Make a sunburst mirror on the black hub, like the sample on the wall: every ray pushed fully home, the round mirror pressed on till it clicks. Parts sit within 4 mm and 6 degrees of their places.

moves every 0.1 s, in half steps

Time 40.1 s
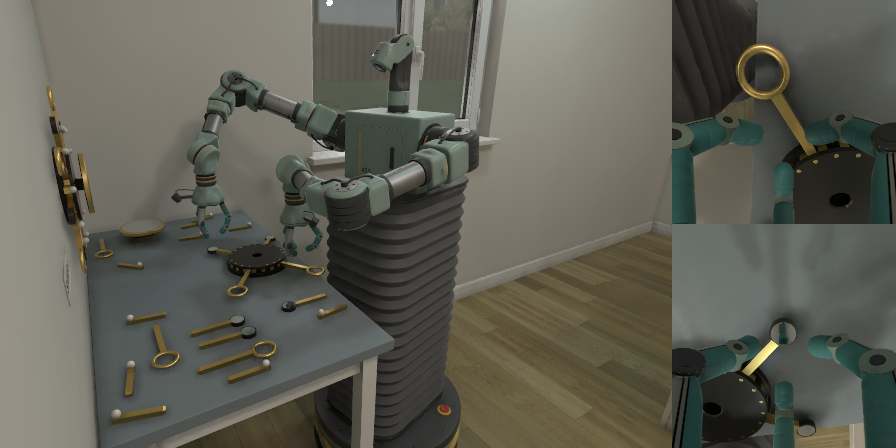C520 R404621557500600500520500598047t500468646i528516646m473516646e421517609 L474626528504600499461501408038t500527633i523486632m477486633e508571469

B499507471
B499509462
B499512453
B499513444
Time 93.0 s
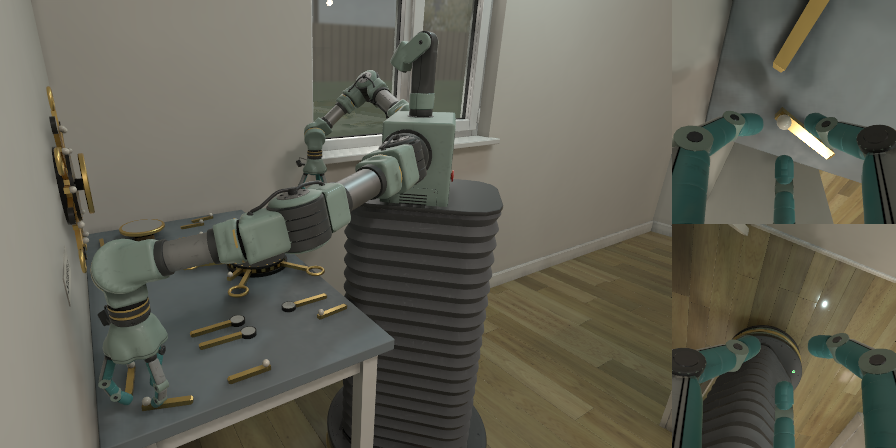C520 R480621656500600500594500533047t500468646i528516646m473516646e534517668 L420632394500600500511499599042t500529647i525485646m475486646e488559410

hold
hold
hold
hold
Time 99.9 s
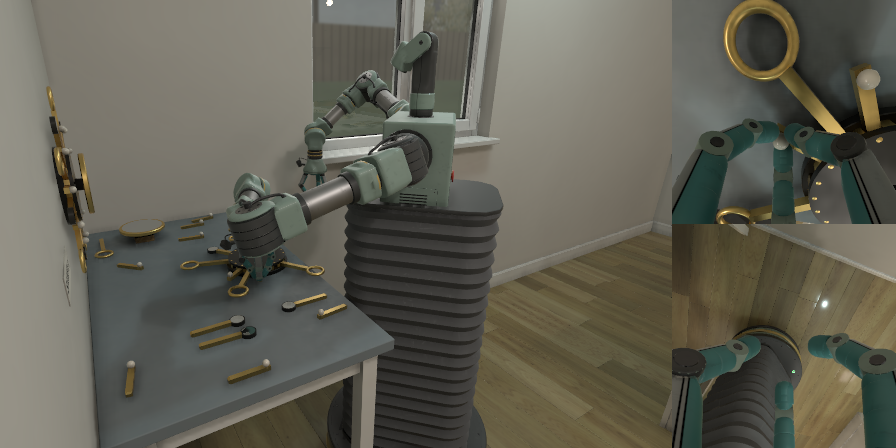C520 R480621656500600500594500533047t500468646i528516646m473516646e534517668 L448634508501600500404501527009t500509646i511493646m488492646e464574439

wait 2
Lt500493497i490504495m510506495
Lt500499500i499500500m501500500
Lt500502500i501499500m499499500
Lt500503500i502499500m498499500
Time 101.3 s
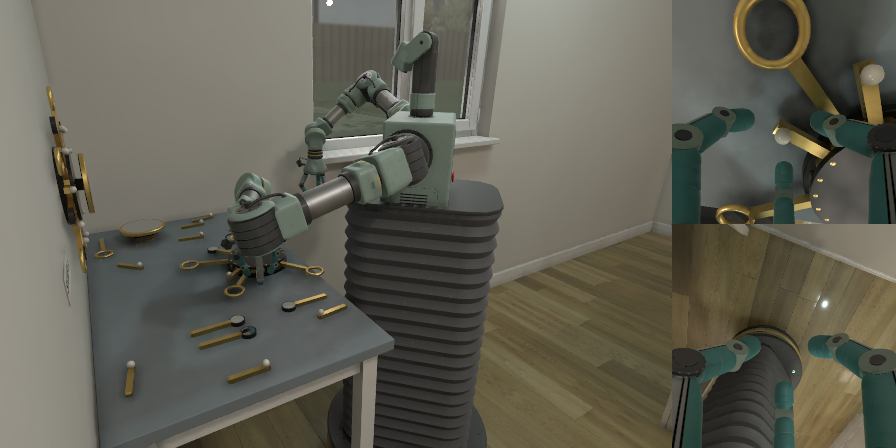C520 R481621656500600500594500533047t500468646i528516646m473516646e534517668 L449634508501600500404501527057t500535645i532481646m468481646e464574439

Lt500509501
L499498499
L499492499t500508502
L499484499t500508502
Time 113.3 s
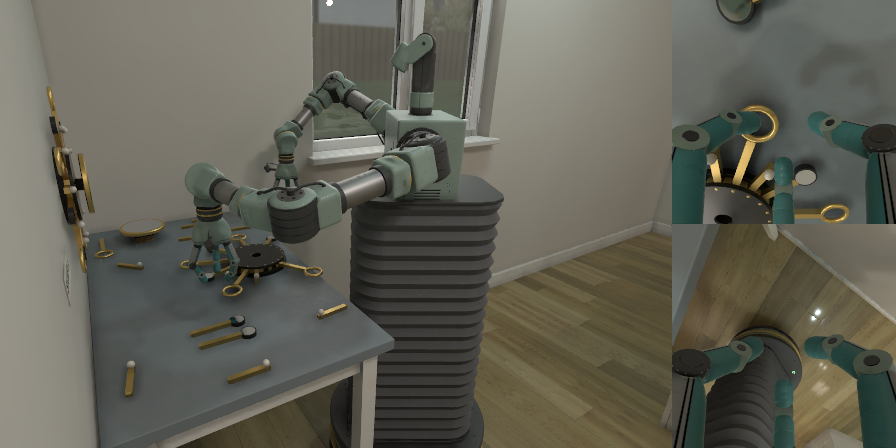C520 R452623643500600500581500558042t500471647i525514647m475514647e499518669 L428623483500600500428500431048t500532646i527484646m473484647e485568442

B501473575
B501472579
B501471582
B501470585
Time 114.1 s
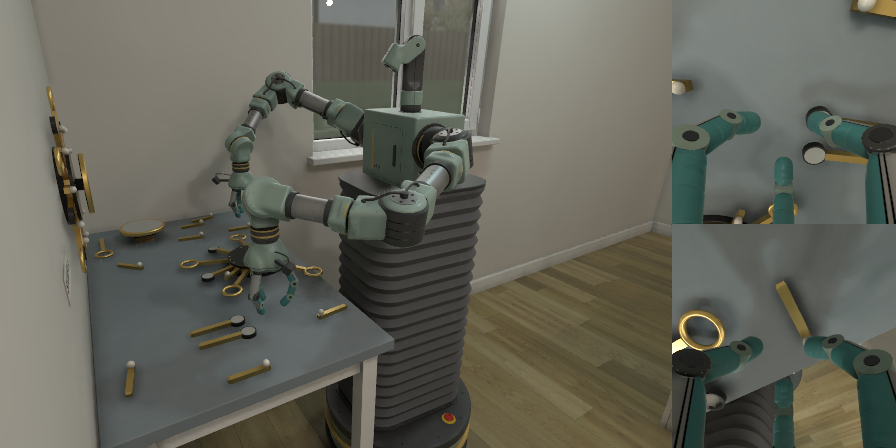C520 R417623605500600500546500589042t500471647i525514647m475514647e447518650 L467623452500600500467500406048t500532646i527484646m473484647e537568440

B502467592
B501467592
B501467591
R504496501 B501468590
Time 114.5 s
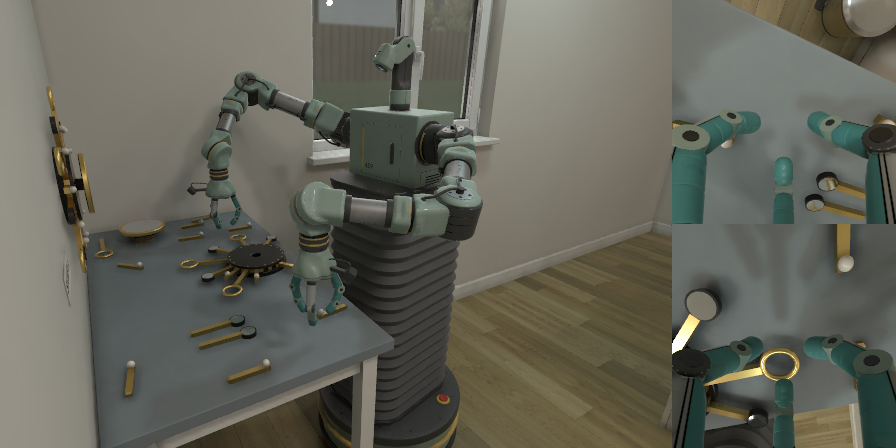C520 R406623578500600500522500598042t500471647i525514647m475514647e424518630 L494623443500600500492500400048t500532646i527484646m473484647e564568450

B502468588
B501469586
B501470583
B501472580
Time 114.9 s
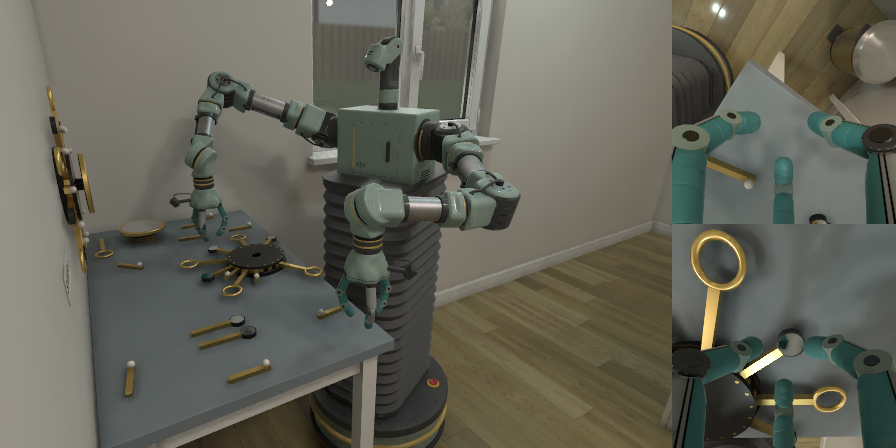C520 R402623551500600500498500600042t500471647i525514647m475514647e407518606 L520623442500600500516500401048t500532646i527484646m473484647e587568465

B501473576
B501474572
B501476568
B501477563
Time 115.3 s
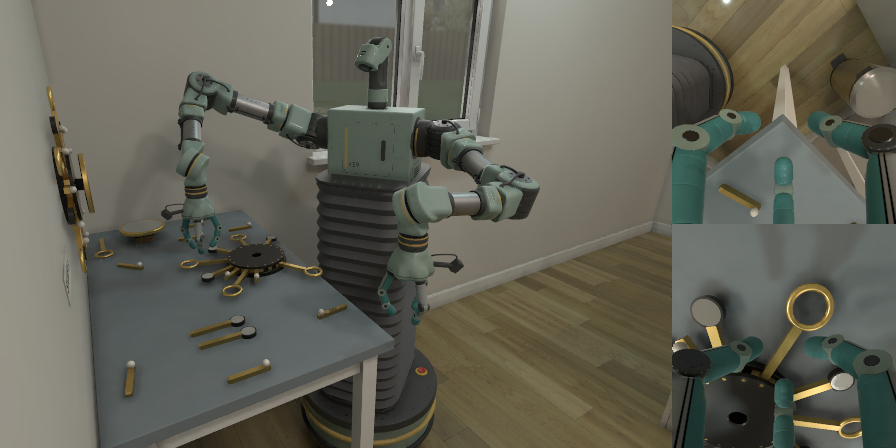C520 R404623528500600500477500597042t500471647i525514647m475514647e398518582 L542623445500600500536500407048t500532646i527484646m473484647e603568481

B500479557
B500481551
B500484545
B500486539
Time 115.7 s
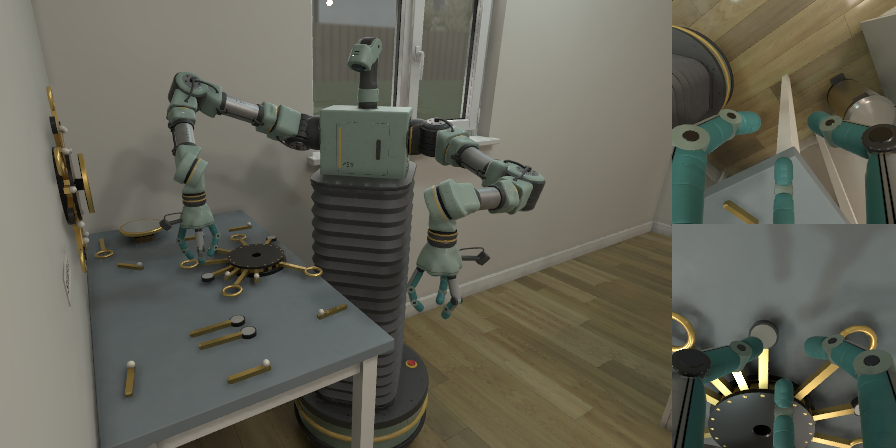C520 R409623513500600500463500593042t500471647i525514647m475514647e395518565 L557623451500600500550500413048t500532646i527484646m473484647e612568495

B500489533
B500491527
B500493520
B500495512
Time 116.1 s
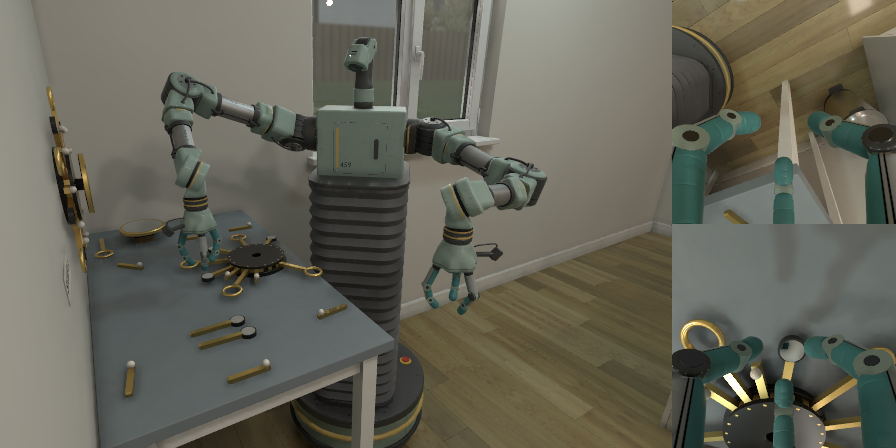C520 R412623504500600500456500590042t500471647i525514647m475514647e394518555 L565623454500600500556500417048t500532646i527484646m473484647e616568503

B500498505
hold
hold
R499502504500498500500 L497504503500506500500t500497500i498501500m502502499
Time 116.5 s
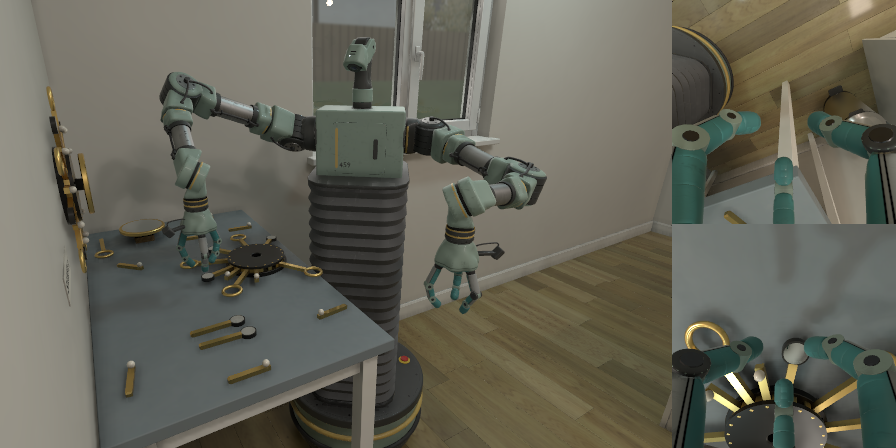C520 R413623503500600500455500589042t500471647i525514647m475514647e394518554 L566623455500600500557500418048t500532646i527484646m473484647e617568504

R491508508500494500500 L489510504500516500500t500497499i496502499m505503498
R473516516500486500500 L472518507500540500500t500498500i498501500m502501500
R456520523500478500500 L454522510500564500500t500496499i495503499m506503499
R441518531500470500500 L437518514500586500500t500501501i501499501m499499501
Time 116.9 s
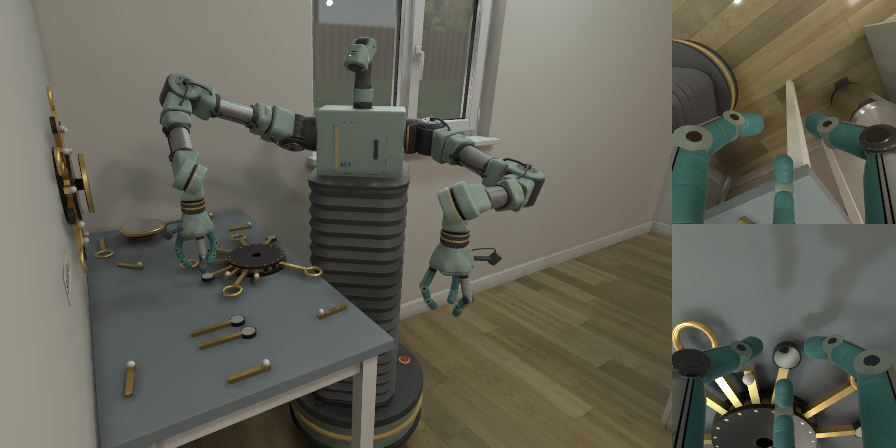C520 R409625505500600500450500586042t500471647i525514647m475514647e392520556 L563625455500600501542500409041t500529646i524486646m476486646e614568503

R434512535500466500500 L426512515499600501500t500495499i493504498m507504498
R430504537499462501500 L422504516499606501500t500501501i502499501m498499501
R430500537499462501500 L422500516499608501500
R430496537499462501500 L422498516500608500500m496498501
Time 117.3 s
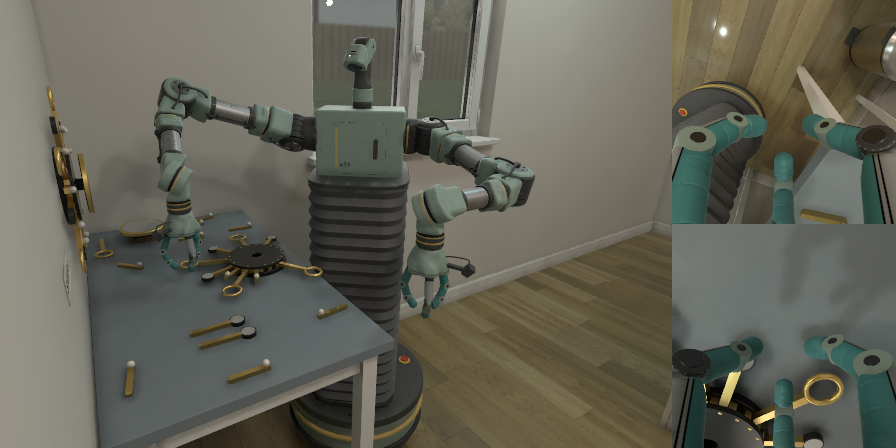C520 R398627511500600500433500574042t500471647i525514647m475514647e387522564 L550627458500600500484500401038t500528646i523487646m477487646e607566500

R429496536500462500500 L424498516500608500500
R429496536500462500500 L424498513501608501500
R430498537500462500500 L423498515501608501500
R430496537501462501500 L423496515500608503500e435486483
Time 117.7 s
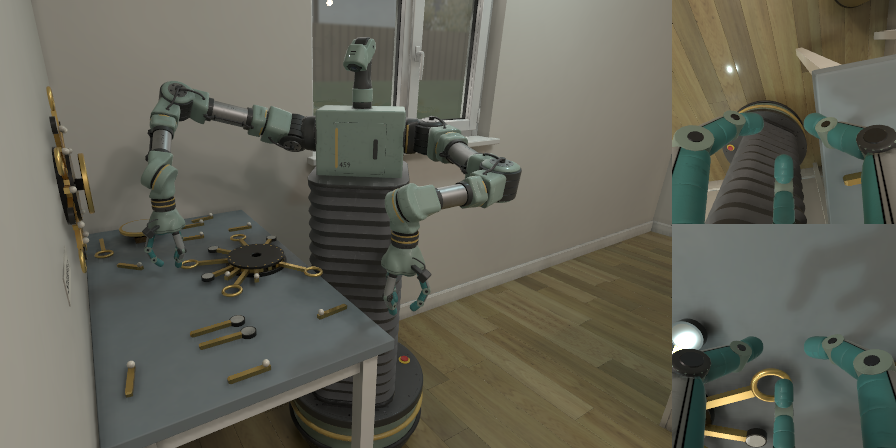C520 R385627516500600500418501558042t500471647i525514647m475514647e383525573 L537627460500600501429501429041t500528647i525486647m475486646e597563496

R430496537501462501500 L424496516499608501500e435490486
R430496537501462501500 L424496516499608501500
R430496537499462501500 L424498516499608501500
R430496537499462501500 L423498515500608500500
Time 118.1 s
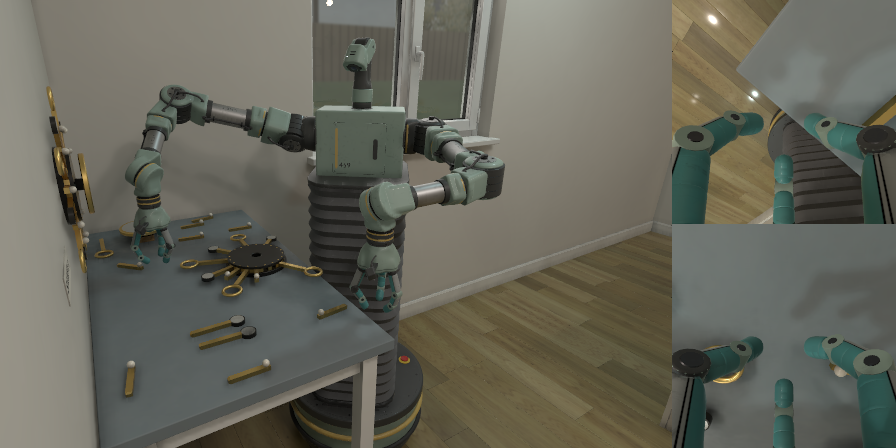C520 R373627522500600500408500539042t500471647i525514647m475514647e381528580 L524627462500600500401500484042t500528647i525486647m475486646e586560494

R430496537499462501500 L423496515500608500500
R433498537500464500500 L423498515500608500500
R437502535501466501500 L423496515499608501500
R449508527501472501500 L424498516500608503500
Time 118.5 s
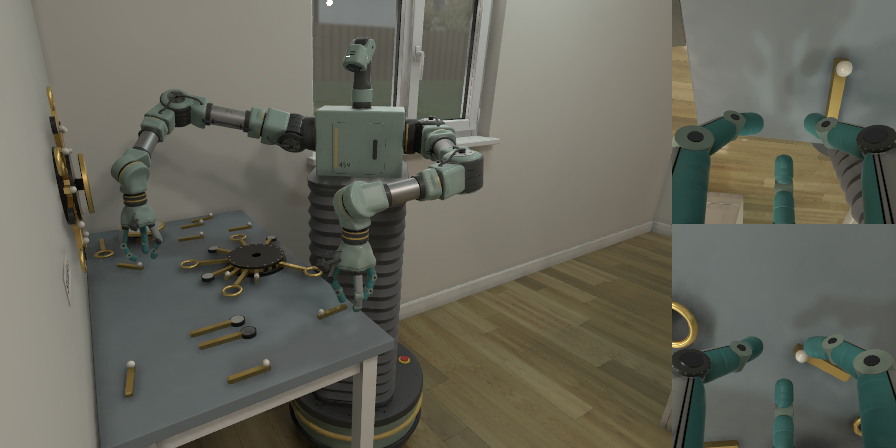C520 R362628527500600499402501519042t500471647i525514647m475514647e379531586 L510627464500600500410500544042t500528647i525486647m475486646e574557493

R466514521501480501500 L424498516499606501500
R484516512 L426500515500604500500
R495512506 L431502514500598500500
R502508504 L447508512500578500500
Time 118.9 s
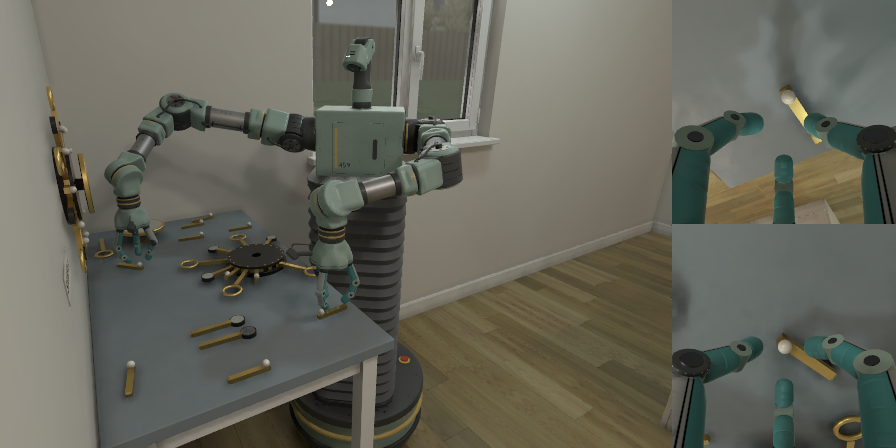C520 R357631530500600500400500510042t500471647i525514647m475514647e378533586 L497628466500600500451500587042t500528647i525486647m475486646e561555493

R503500503499500501500 L464514508499556501500
L482516505499530501500e473524506
L495516503e483524504
L500510503
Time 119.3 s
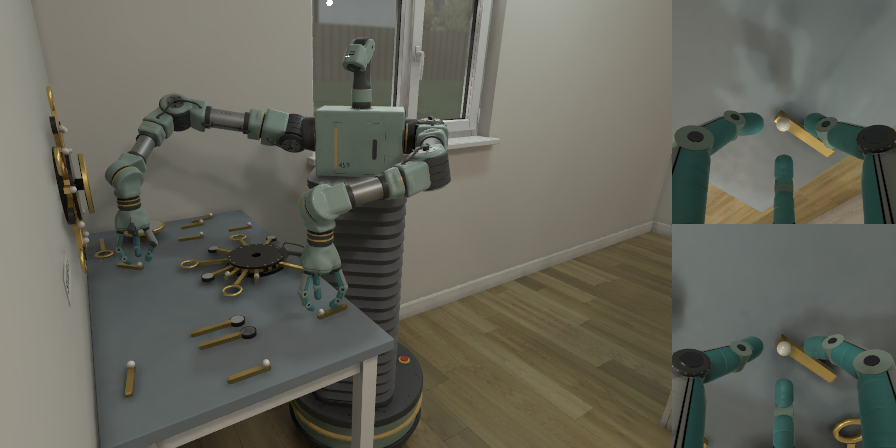C520 R357631530500600500400500510042t500471647i525514647m475514647e378534586 L492631467500600500474500597042t500528647i525486647m475486646e557557494

R503496503 L503504503500500500500
hold
hold
hold
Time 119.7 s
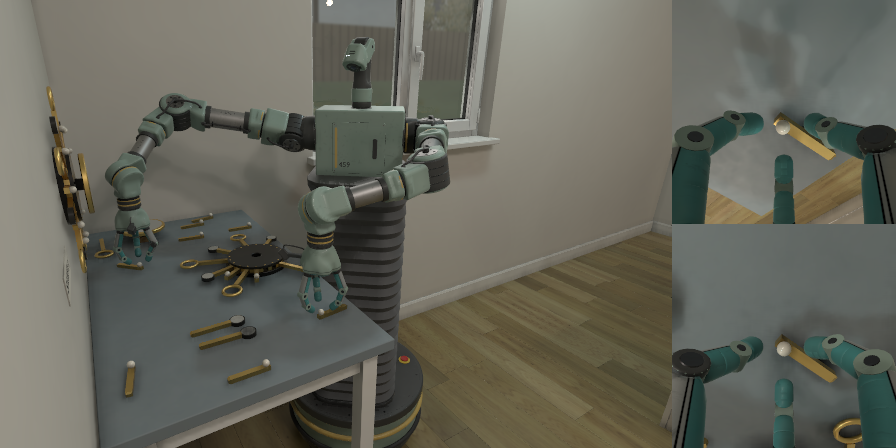C520 R357631530500600500400500510042t500471647i525514647m475514647e378534586 L492631467500600500474500597042t500528647i525486647m475486646e556557495

hold
hold
hold
R506494502 L503496503
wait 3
R503508503t500505500i496498500m503498500 L504508501t500495500i496502500m503502500
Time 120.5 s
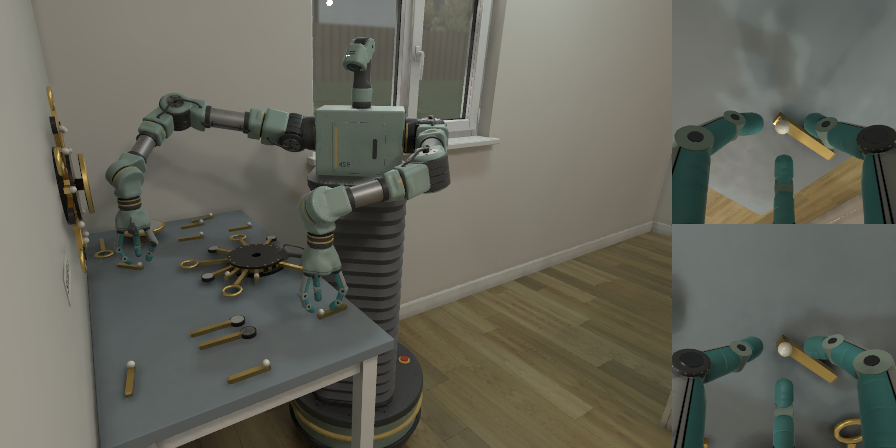C520 R357631530500600500400500510042t500471647i525514647m475514647e378533586 L493631467500600500474500597042t500528647i525486647m475486646e556557494

R501520501t500506500i495498500m504498500 L503520500t500494500m504502500
R501528501t500506500i495497500m504498500 L503528500t500494500i496503500m504502500
R501524501t500506500i495497500m504498500 L501526501t500494500i496503500m504502500
R504514501t500506500i495497500m504497500 L501516501t500494500i496503500m504502500
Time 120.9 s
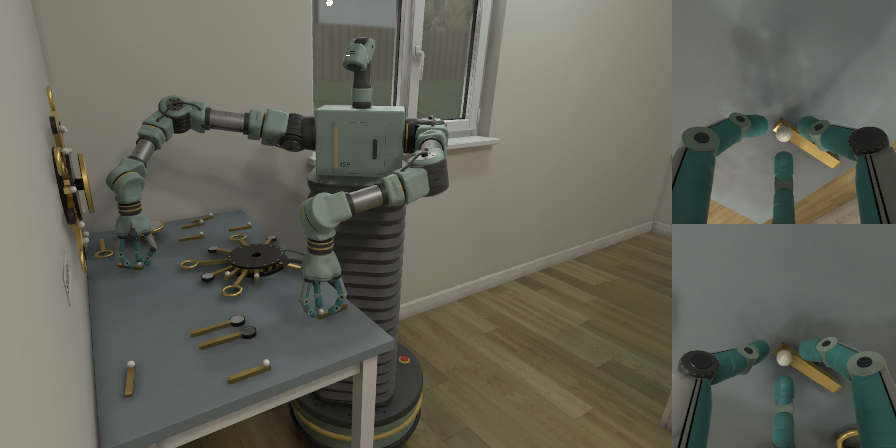C520 R357635529500600500400500510030t500478647i520511647m479512647e378535584 L493635467500600500474500597031t500522647i521488647m479488646e556560495

Rt500506500i495497500m504497500 Lt500494500i495502500m504503500
Rt500506500i495497500m504497500 Lt500494500i495502500m504503500
Rt500506500i495497500m504498500 Lt500494500i495502500m504503500
Rt500506500i495497500m504498500 Lt500494500i496503500m504502500
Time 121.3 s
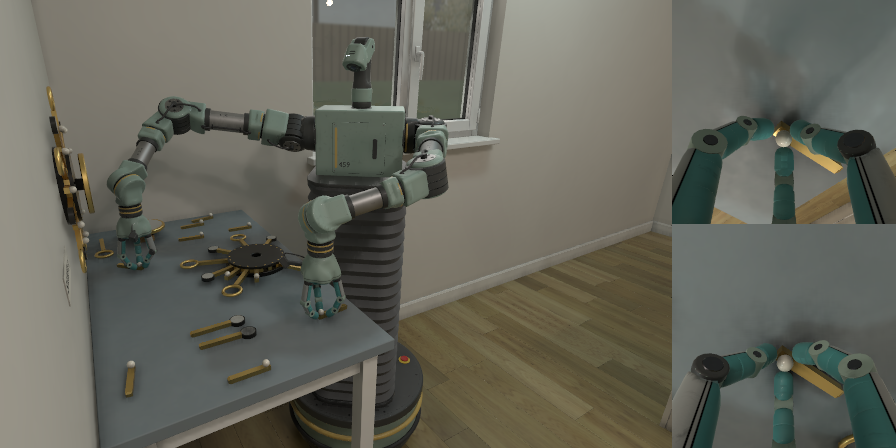C520 R357636529500600500400500510017t500485647i514508647m484509647e378536583 L493636467500600500474500597018t500514647i515491647m484491647e556561495

Rt500506500i495497500m505498500 Lt500494500i495503500m504502500
Rt500506500i495497500m505498500 Lt500494500i495503500m504502500
R502494504t500503498i496498497m503498498 L503494503t500498499i498501499m501501499
R502482504t500508495i489494493m510494494 L503484503t500494496i492505495m508505495
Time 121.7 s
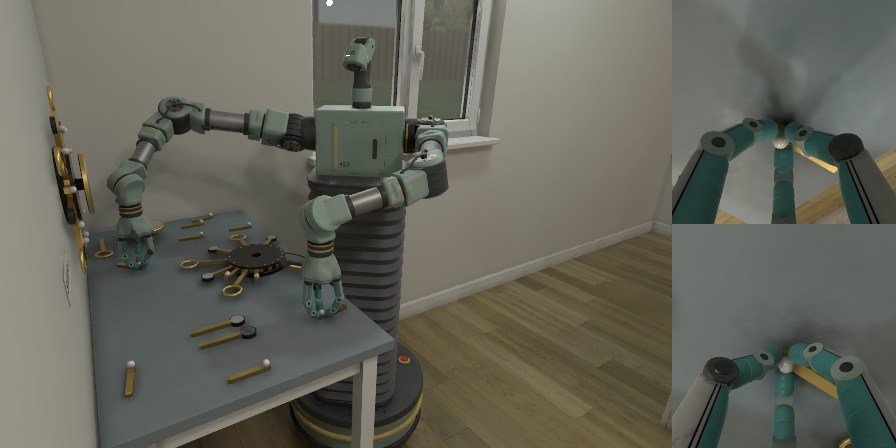C520 R357636529500600500400500510010t500490648i512507648m486508648e378536584 L493636467500600500474500597012t500510648i513493648m486492647e556561495

R503470503t500513492i482490488m517490489 L503472503t500488493i485509490m515509491
R507450501500506500500t500515491i481489487m519489488e501486511 L503452508500494500500t500485491i481511487m519511488
R514442502501516499500t500514492 L501442520500484500500
R531444498500542500500 L498446544500458500500i482510489
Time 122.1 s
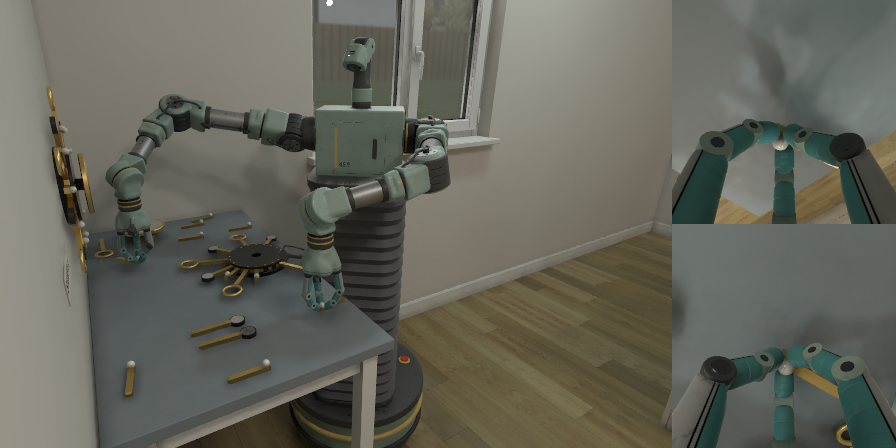C520 R358631529500600500401500513008t500491646i510505646m487508646e378534586 L493631468500600500472500596008t500508646i511493646m487493646e557557494

R548458494500568500500 L494460570500432500500
R565474490500592500500i482491488 L493476593500408500500t500487493m519510488
R573486487501606499500 L491488607500396500500
R579492487501614499500 L490494614501388501500e504534501
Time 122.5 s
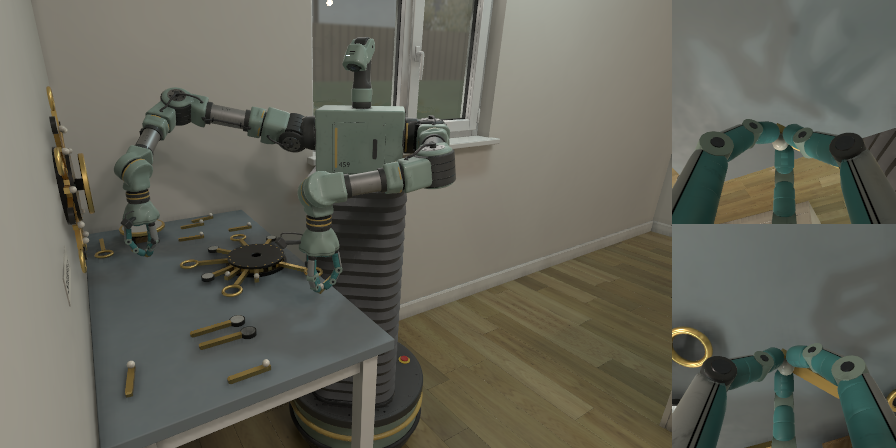C520 R366626527500600500416500555008t500491646i510505646m487508646e379529586 L491626481500600500433500574008t500508646i511493646m487493646e560555494

R579496487500616500500 L489498615501386501500e497540503
R579496487500616500500 L489498615500384500500e489548506
R579496487500616500500 L489498615500384500500
R580494485500618500500 L490496617500384500500
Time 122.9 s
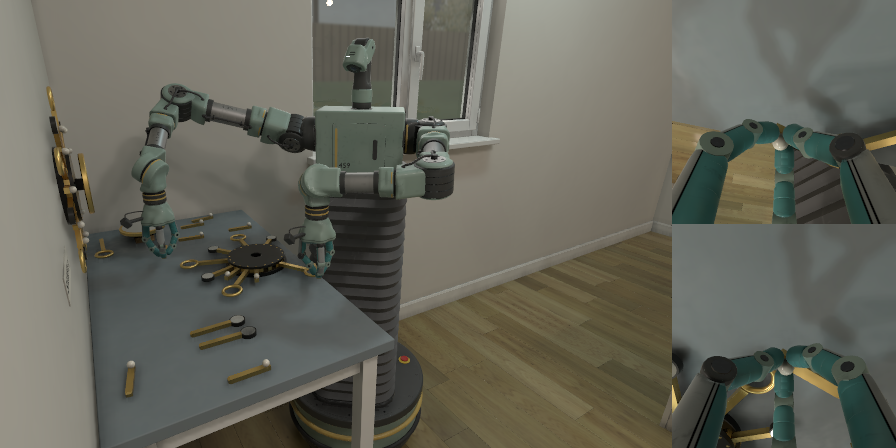C520 R379625524500600500467500595008t500491646i510505646m487508646e381526583 L489626500500600500402500518008t500508646i511493646m487493646e559562494

R581496486500618500500 L490496614500384500500
R580496485500618500500e509494465 L490498617501384499500
R579498487499616499500 L490498614500384500500
R576500487499614499500 L489502613500388500500e452550524
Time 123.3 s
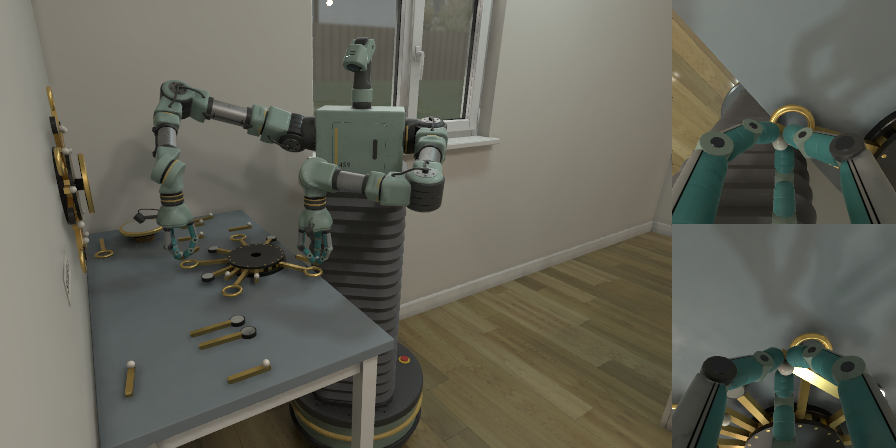C520 R392625522500600500533500594008t500491646i510505646m487508646e382524578 L487625519500600500411500454008t500508646i511493646m487493646e554571497

R572506488499606499500t500513493i481492489m519489488 L490506606500396500500e452532521
R559516491500584500500 L492518584500416500500i483511489m520509488e460522518
R542528495501560499500 L497530558500442500500e472514513
R524532497500534500500 L499534531501468501500e486514509
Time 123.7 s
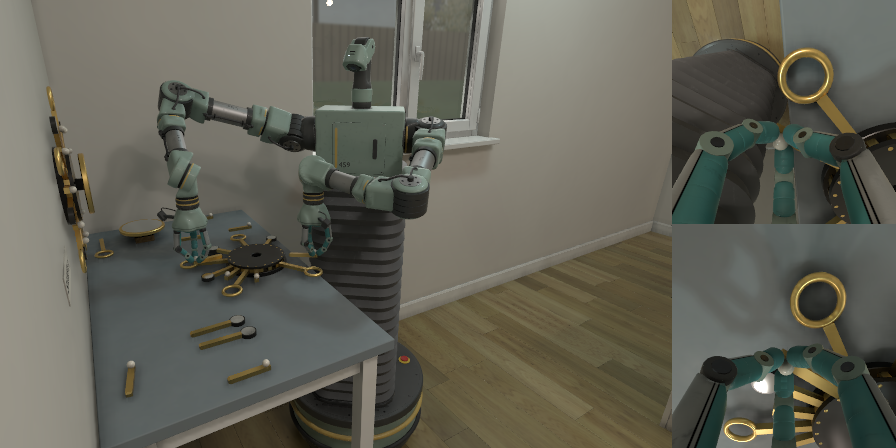C520 R402628520500600500576500565008t500491646i510506646m487508646e384524571 L485628533500600499446499416008t500508646i511493646m487492646e546575500

R511530499 L501530514503486500500e498516506
R504518501 L503518505
L503508503
hold
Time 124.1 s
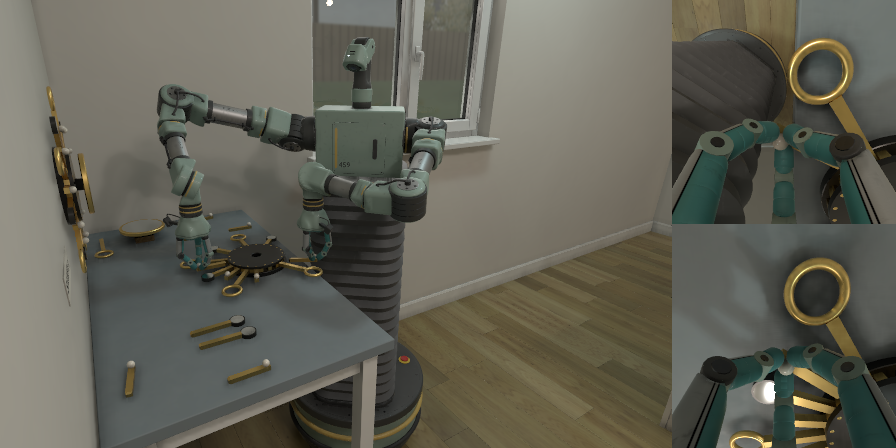C520 R403632519500600500580500560008t500491646i510506646m487508646e384527569 L485632535500600501451501413008t500508646i511493646m487492646e546577501

hold
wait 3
R500498503 L500498500
hold
hold
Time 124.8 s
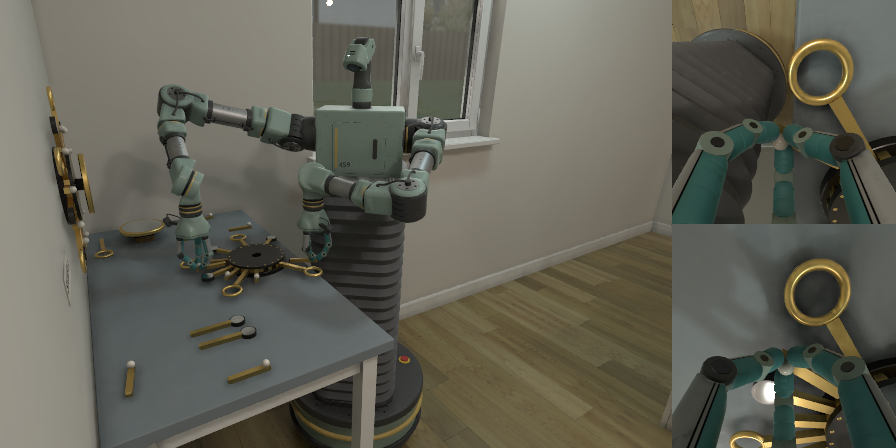C520 R403632519500600500580500560008t500491646i510506646m487508646e384527569 L485633535500600501451501413008t500508646i511493646m487492646e546578501

R501498501 L501498501499500501500
hold
hold
hold
R503496503500502500500 L499496499500510500500
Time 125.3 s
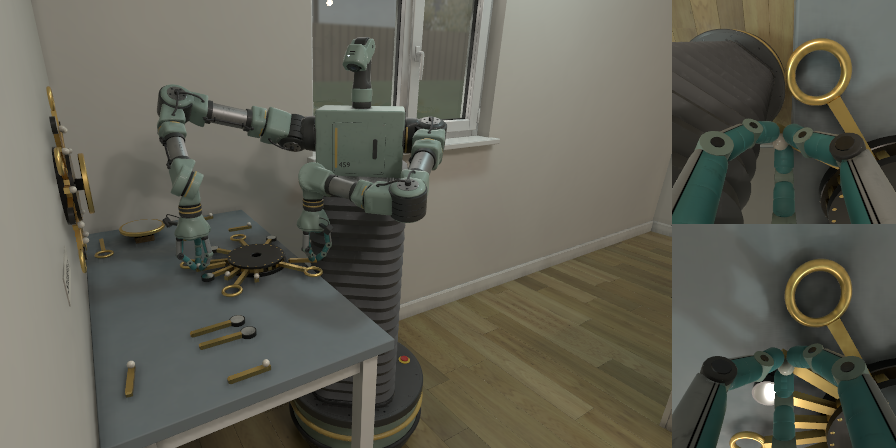C520 R403633519500600500580500560008t500491646i510506646m487508646e384527569 L485633535500600500451500413008t500508646i511493646m487492646e546578501

R502498504501502499500 L494496495501522501500
R502498504501504499500t500512493i481492488m520489487 L493496493501524501500
R500498506 L494498495500520503500
R502498504501504499500 L496498499
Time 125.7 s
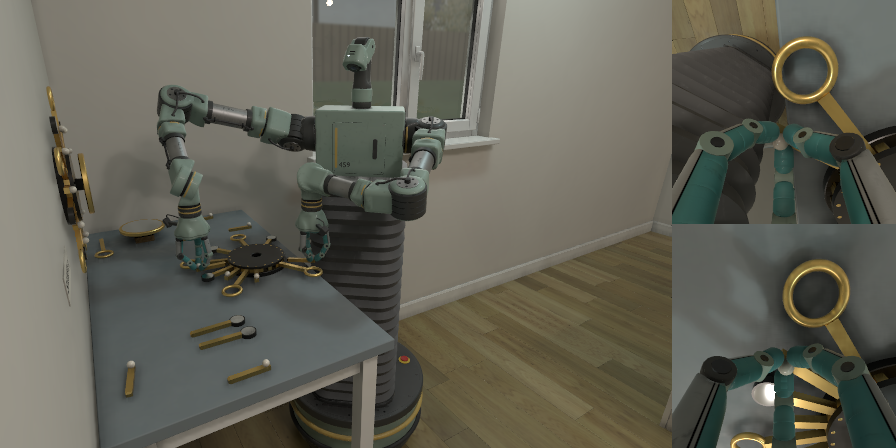C520 R403633519501600500581499559008t500491646i510506646m487508646e384527569 L483632534499600501442500419008t500508646i511493646m487492646e546576501

R503498505 L493500502
R507500507 L492502503t499488493i482510489m521509487
R510502509 L489506504
R510504509 L492506503
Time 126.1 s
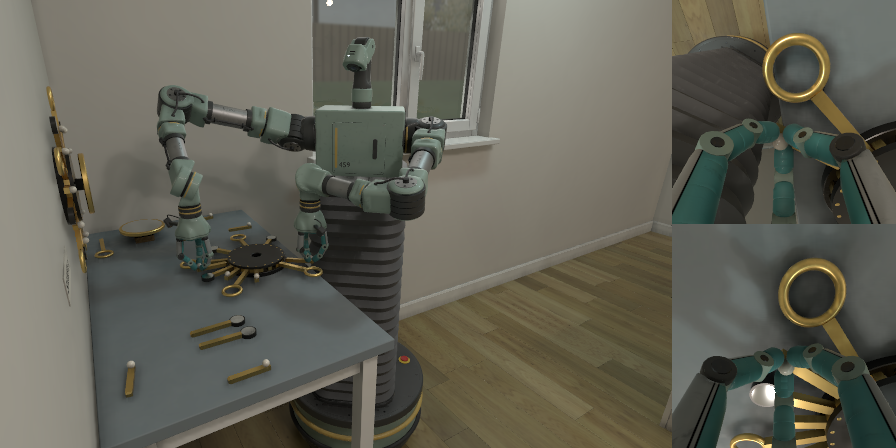C520 R403633520502600501582498558008t500491646i510506646m487508646e384527569 L482633534499600501440500420008t500508646i511493646m487492646e545576501

R510504506 L492504503
R512502508 L492502503
R515498508 L489498504
R519494512 L483496504
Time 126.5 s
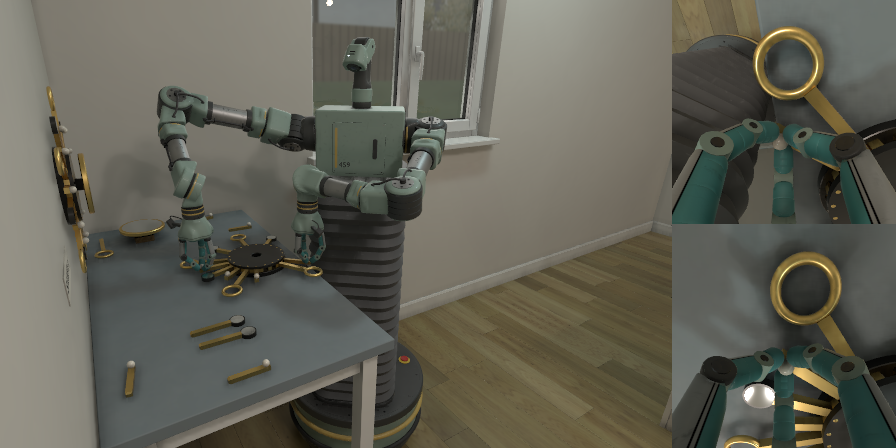C520 R405634521502600501582498558008t500491646i510506646m487508646e384528569 L480634534499600501440500420008t500508646i511493646m487492646e543577502

R523492513 L478494504
R526494515 L472494505
R525496517 L471496506
R522498514i480494488 L475496504
